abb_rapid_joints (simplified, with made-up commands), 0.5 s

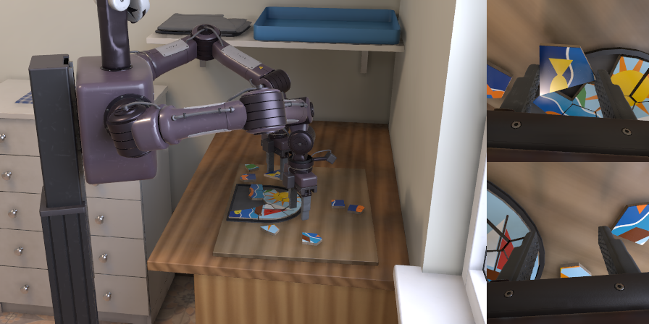R joints 105 25 -115 92 -70 13 -34, 511 -112 62, 0 1 -100, 16 -99 -1, 62. L joints 105 28 -115 91 -72 13 -8, 518 136 67, 0 0 -100, 34 -94 0, 58. Torso joints 670. Base. Camera 11 -1620 883, 20 90 -39, 97 -22 0
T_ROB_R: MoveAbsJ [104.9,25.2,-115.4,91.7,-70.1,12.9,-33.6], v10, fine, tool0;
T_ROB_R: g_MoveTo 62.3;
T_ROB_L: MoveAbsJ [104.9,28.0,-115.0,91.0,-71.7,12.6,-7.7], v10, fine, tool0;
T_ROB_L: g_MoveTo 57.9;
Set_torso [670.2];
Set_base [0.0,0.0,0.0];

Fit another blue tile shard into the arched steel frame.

T_ROB_R: MoveAbsJ [102.5,36.7,-114.8,91.0,-72.1,9.8,-9.3], v200, fine, tool0;
T_ROB_L: MoveAbsJ [105.9,20.3,-111.9,106.9,-70.2,9.1,50.2], v300, fine, tool0;
T_ROB_L: g_MoveTo 47.5;
Set_base [0.0,0.1,0.0];
